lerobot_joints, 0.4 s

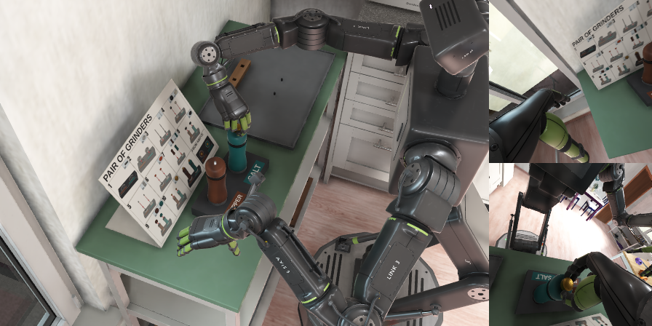R joints 89 7 -89 44 124 -99 -104, 514 -26 993, 1 0 -100, -81 59 -1, 24, tips 15 27 124, 24 66 125, 7 66 125, -10 40 66, -21 39 60. L joints 32 59 -9 114 56 -90 25, 475 369 1024, 0 0 -100, -100 0 0, 96, tips 15 12 123, 21 -106 124, 4 -106 125, -13 -107 122, -28 -104 102. Torso joints 436. Base. Camera 260 935 2085, 15 -60 -78, -97 -23 0
{"right_j1.pos": 89.2, "right_j2.pos": 7.1, "right_j3.pos": -88.9, "right_j4.pos": 44.3, "right_j5.pos": 124.3, "right_j6.pos": -99.5, "right_j7.pos": -103.9, "right_grip.pos": 25, "right_thumb_x.pos": 15.0, "right_thumb_y.pos": 26.6, "right_thumb_z.pos": 124.1, "right_index_x.pos": 23.7, "right_index_y.pos": 65.7, "right_index_z.pos": 125.3, "right_middle_x.pos": 6.7, "right_middle_y.pos": 66.1, "right_middle_z.pos": 125.3, "right_ring_x.pos": -9.7, "right_ring_y.pos": 40.5, "right_ring_z.pos": 65.7, "right_little_x.pos": -21.5, "right_little_y.pos": 39.2, "right_little_z.pos": 59.7, "left_j1.pos": 31.9, "left_j2.pos": 59.1, "left_j3.pos": -8.8, "left_j4.pos": 113.8, "left_j5.pos": 56.2, "left_j6.pos": -90.4, "left_j7.pos": 24.7, "left_grip.pos": 100, "left_thumb_x.pos": 15.0, "left_thumb_y.pos": 12.0, "left_thumb_z.pos": 123.1, "left_index_x.pos": 21.1, "left_index_y.pos": -105.6, "left_index_z.pos": 124.2, "left_middle_x.pos": 4.0, "left_middle_y.pos": -106.2, "left_middle_z.pos": 125.3, "left_ring_x.pos": -12.6, "left_ring_y.pos": -106.9, "left_ring_z.pos": 121.5, "left_little_x.pos": -28.1, "left_little_y.pos": -104.4, "left_little_z.pos": 102.2, "t1.pos": 436.3, "forward.pos": 0.0, "left.pos": 0.0, "turn_left.pos": 0.0}

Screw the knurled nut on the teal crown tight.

{"right_j1.pos": 89.0, "right_j2.pos": 18.1, "right_j3.pos": -89.2, "right_j4.pos": 61.8, "right_j5.pos": 124.3, "right_j6.pos": -81.2, "right_j7.pos": -79.5, "right_grip.pos": 6, "right_thumb_x.pos": 15.8, "right_thumb_y.pos": 34.8, "right_thumb_z.pos": 122.3, "right_index_x.pos": 22.8, "right_index_y.pos": 60.8, "right_index_z.pos": 124.5, "right_middle_x.pos": 5.7, "right_middle_y.pos": 61.5, "right_middle_z.pos": 123.6, "right_ring_x.pos": -9.7, "right_ring_y.pos": 40.5, "right_ring_z.pos": 63.7, "right_little_x.pos": -21.4, "right_little_y.pos": 39.2, "right_little_z.pos": 57.7, "left_j1.pos": 31.9, "left_j2.pos": 59.1, "left_j3.pos": -8.8, "left_j4.pos": 113.9, "left_j5.pos": 56.1, "left_j6.pos": -90.4, "left_j7.pos": 24.8, "left_grip.pos": 100, "left_thumb_x.pos": 15.0, "left_thumb_y.pos": 11.9, "left_thumb_z.pos": 123.1, "left_index_x.pos": 21.1, "left_index_y.pos": -105.6, "left_index_z.pos": 124.2, "left_middle_x.pos": 4.0, "left_middle_y.pos": -106.2, "left_middle_z.pos": 125.3, "left_ring_x.pos": -12.6, "left_ring_y.pos": -106.9, "left_ring_z.pos": 121.5, "left_little_x.pos": -28.2, "left_little_y.pos": -104.4, "left_little_z.pos": 102.2, "t1.pos": 436.6, "forward.pos": 0.0, "left.pos": -0.1, "turn_left.pos": 0.0}
